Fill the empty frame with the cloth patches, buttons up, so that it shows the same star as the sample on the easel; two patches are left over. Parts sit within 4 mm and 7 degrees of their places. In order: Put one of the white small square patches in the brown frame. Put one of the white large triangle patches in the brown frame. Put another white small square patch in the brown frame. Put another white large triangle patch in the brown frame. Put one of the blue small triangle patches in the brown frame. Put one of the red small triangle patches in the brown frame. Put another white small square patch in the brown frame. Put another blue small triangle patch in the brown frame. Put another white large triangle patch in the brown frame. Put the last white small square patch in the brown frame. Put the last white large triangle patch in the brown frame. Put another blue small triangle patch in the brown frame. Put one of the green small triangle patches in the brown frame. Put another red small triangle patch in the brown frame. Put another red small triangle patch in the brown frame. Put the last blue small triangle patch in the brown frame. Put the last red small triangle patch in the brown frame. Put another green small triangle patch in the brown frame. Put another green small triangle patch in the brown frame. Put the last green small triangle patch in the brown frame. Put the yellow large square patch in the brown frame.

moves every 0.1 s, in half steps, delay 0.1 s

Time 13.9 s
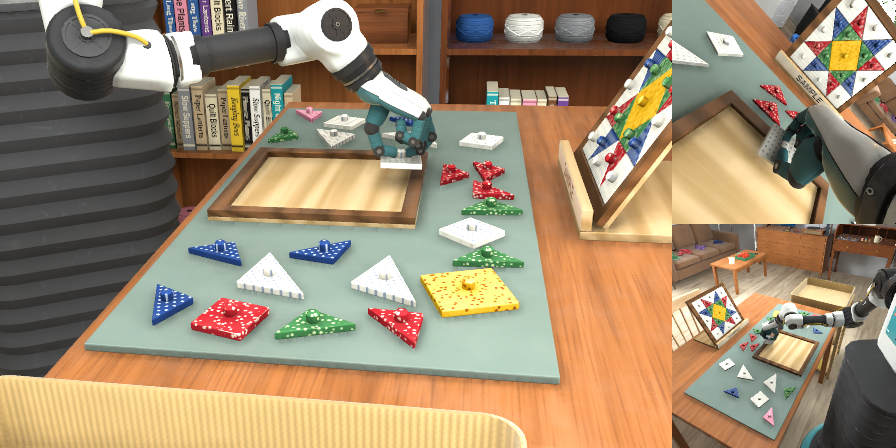C523 R520589514501600500600499500003t518533606i518557608m506544565r490542558l478541552e417536490

R464498419499514502500
R473500442499512502500
R482502464
R492500485
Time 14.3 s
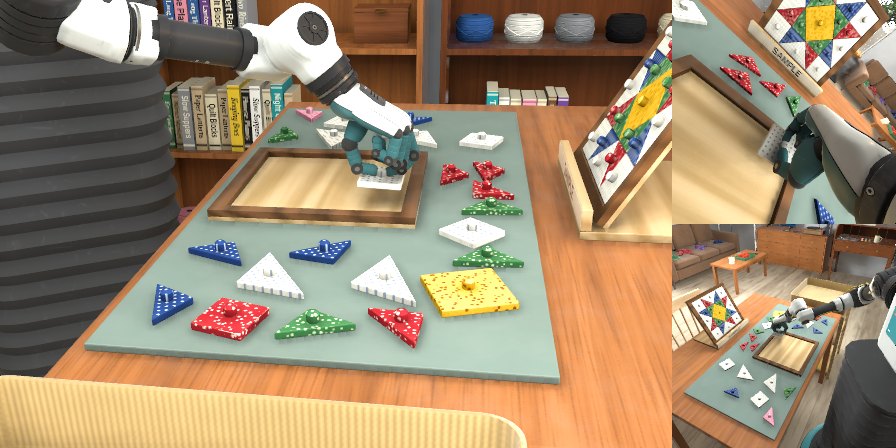C523 R514590499500600500600500491003t518533606i518557608m506544565r490542558l478541552e414521476

hold
hold
hold
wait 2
R501498503
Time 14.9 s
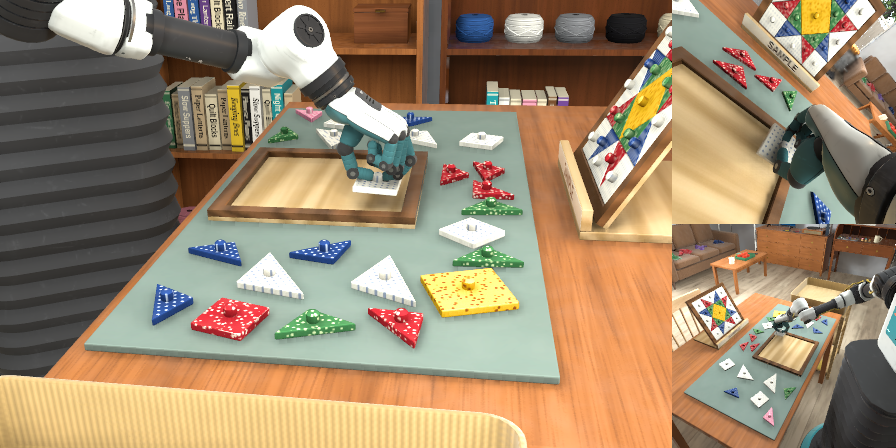C523 R513590498500600500600500490003t518533606i518557608m506544565r490542558l478541552e414520476

hold
hold
hold
R500514500
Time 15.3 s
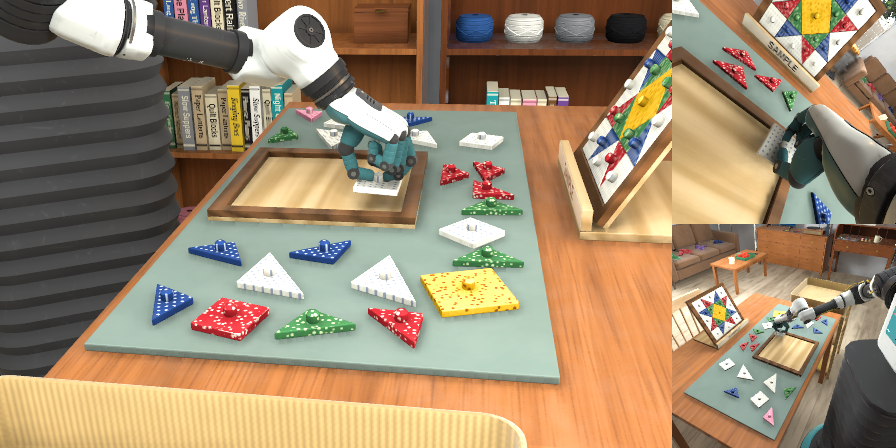C523 R513590498500600500600500491003t518533606i518557608m506544565r490542558l478541552e414520476

R499530497500498500500
R498532499
R500522500
R499512502
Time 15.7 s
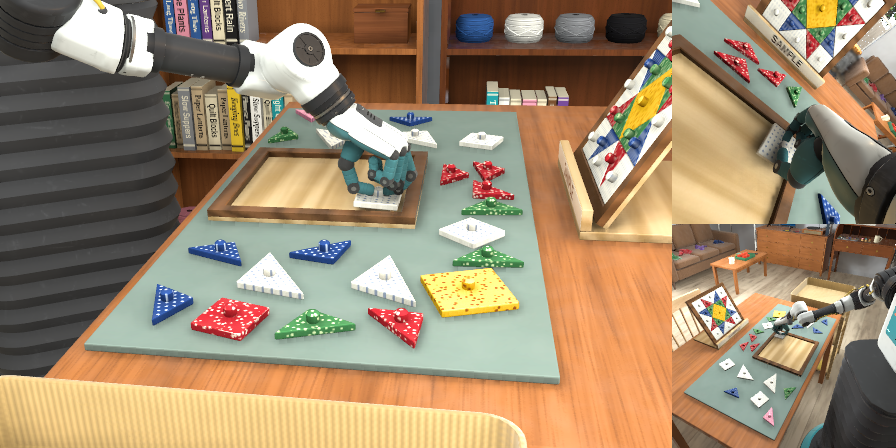C523 R513596497500600500600500491003t518533606i518557608m506544565r490542558l478541552e413527481

R500504500
R503500499
R504498496
R504498496
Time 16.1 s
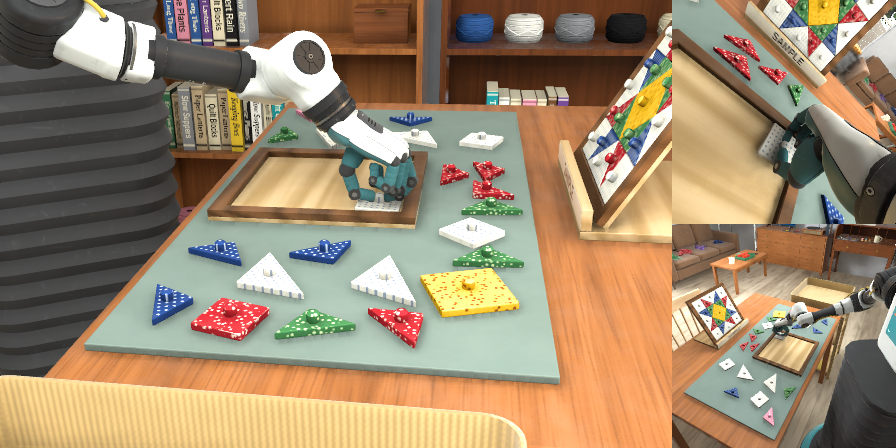C523 R514597497500600500600500491003t518533606i518557608m506544565r490542558l478541552e413529482

R502498496
R501500498
R500498500
hold
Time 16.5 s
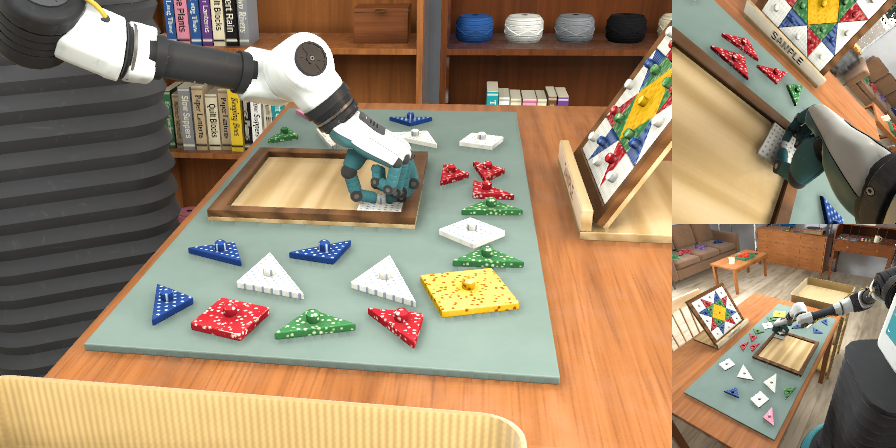C523 R514598496500600500600500491003t518533606i518557607m506544565r490542558l478541552e413529482

hold
Rt500501500i501497498
Ri500499500
Rt500499500i500501500
Rt500497499i500503500
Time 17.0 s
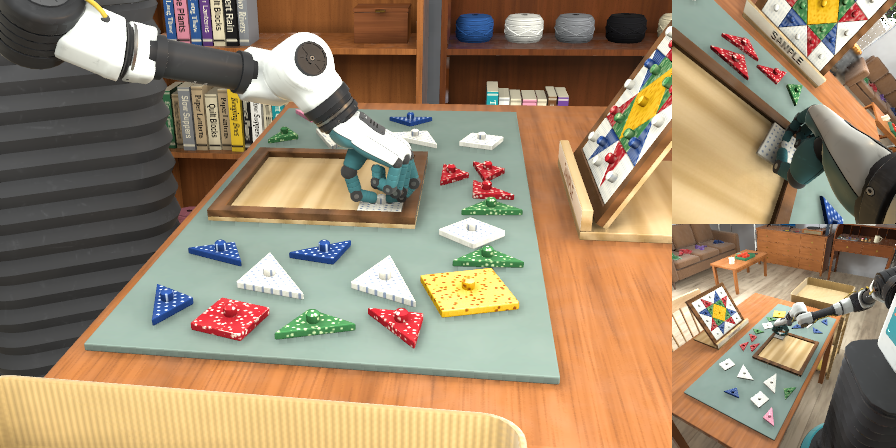C523 R514598496500600500600500491004t518533607i519558608m506544565r490542558l478541552e413529482

Rt499495499i499505499
Ri499504500
Rt500498500i499505500m500500502r500499502l500499501
Rt500501501m500499505r500500502l501498503
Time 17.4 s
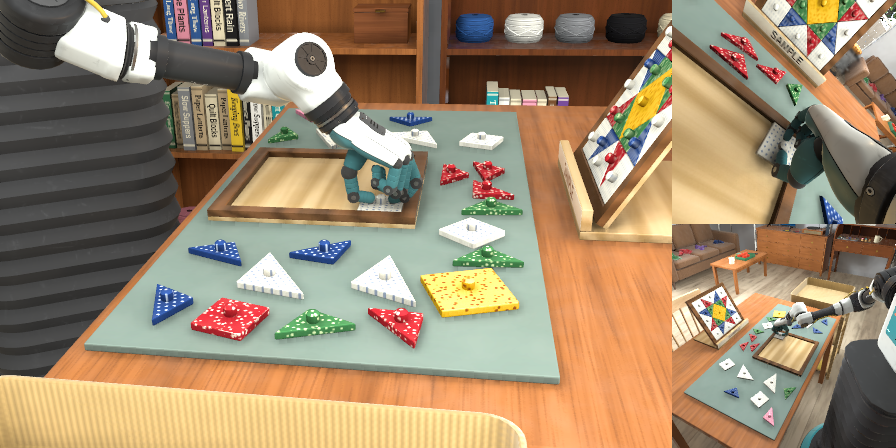C523 R514598496500600500600500491011t517528606i518562607m506544565r490542558l478541552e413529482

Rm500499505r500500502
R499486502m500499505r500500502l501498503
R503472499m500500504r500500502l500499502
R516458486500498500500m500500504r500500502
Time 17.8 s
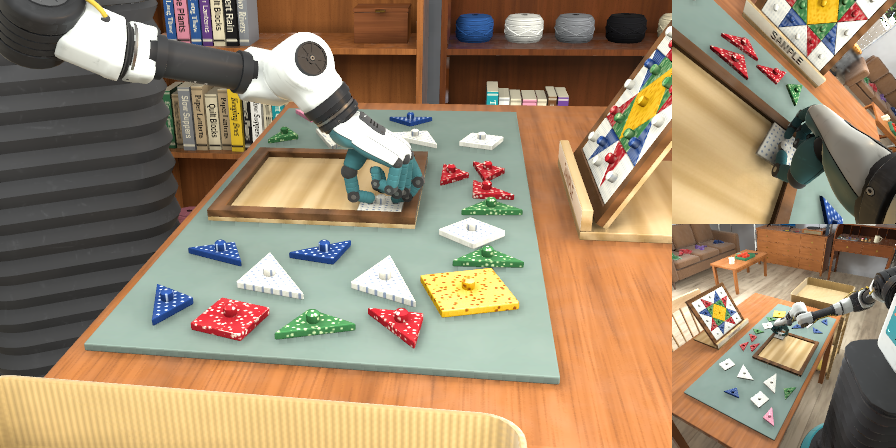C523 R514597496500600500600500491011t517529607i518565607m506543570r490541560l479539555e413528481

R533456470500494500500r500500502l500500502
R552468450500490500500r500500502
R561486432500486500500r500500502l501500502
R557494417500484500500r500500502
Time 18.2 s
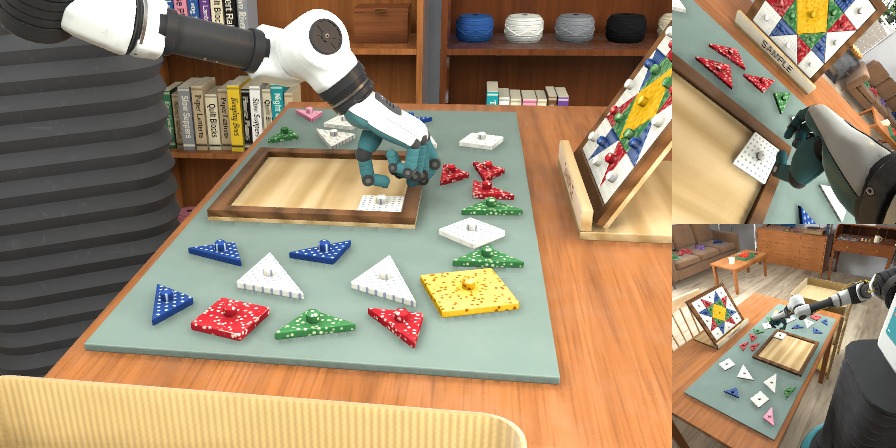C523 R522590488500600500600500496010t517529607i517565607m506543574r490541563l478538558e422521478

R545496411500482500500r500500502
R523496409499482497500l500501501
R501496409499482497500r500499501
R475496407498482499500r500499501
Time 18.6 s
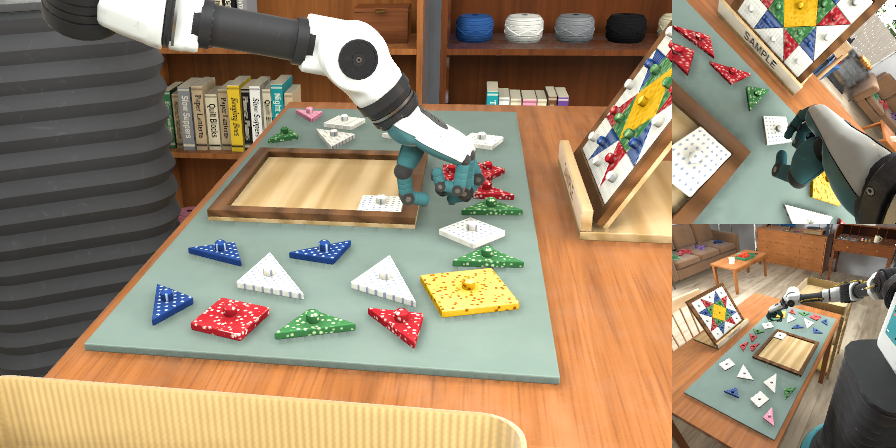C523 R531590469500600501600500509010t517529607i517565607m506543574r490541565l479539559e431518480

R454496410500482500500
R436496418500482500500
R429496431500484500500
R436500445498488499500
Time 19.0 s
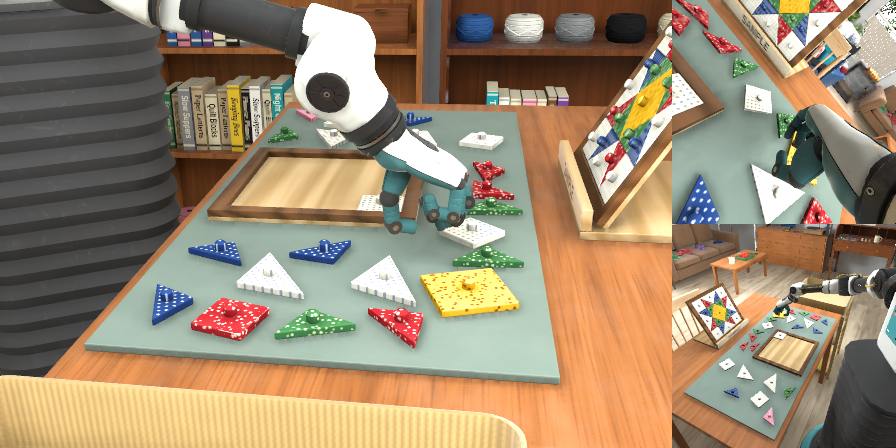C523 R521590450500600500598500521010t517529607i517565607m506543574r490540566l479539559e431509475

R449504463500492500500
R470502485
R487498498
hold
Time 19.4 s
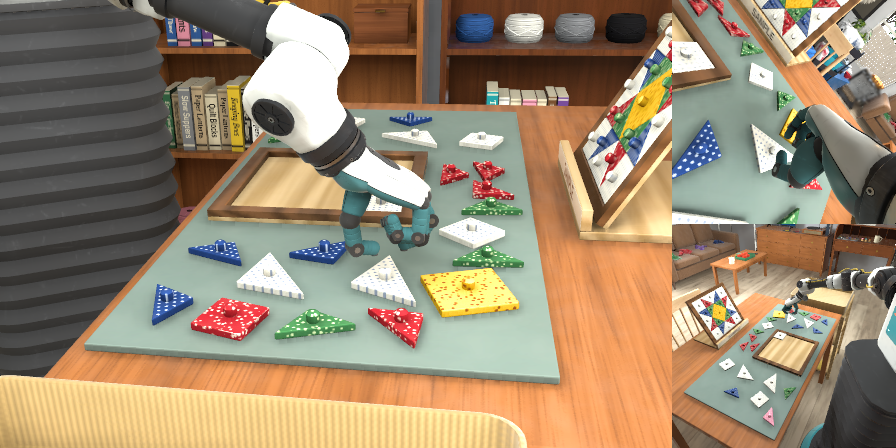C523 R513591443501600500597499526010t517529607i517565607m506543574r490540566l479539559e430506474

hold
hold
hold
R495494506
R494492508
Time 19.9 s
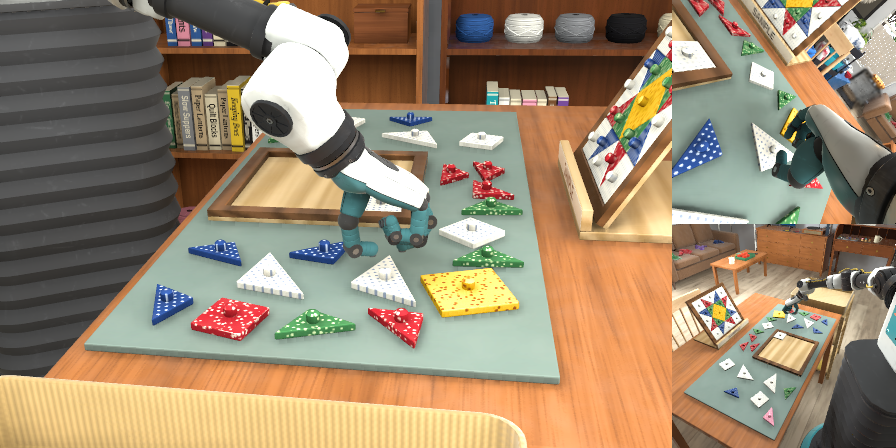C523 R513591443500600501597500526010t517529607i517565607m506543574r490540566l479539559e430506474

hold
hold
hold
R500518500498498499500
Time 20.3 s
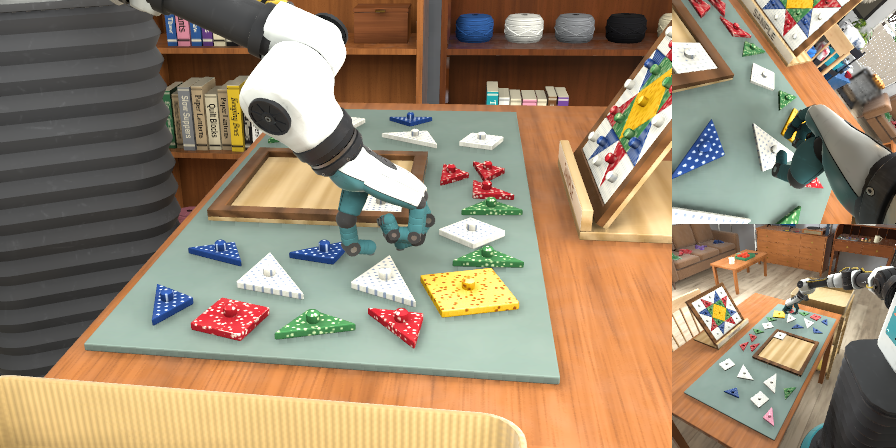C523 R512591443500600501597500526010t517529607i517565607m506543574r490540566l479539559e430505473

R500538500
R499542506
R499524506
R496510507
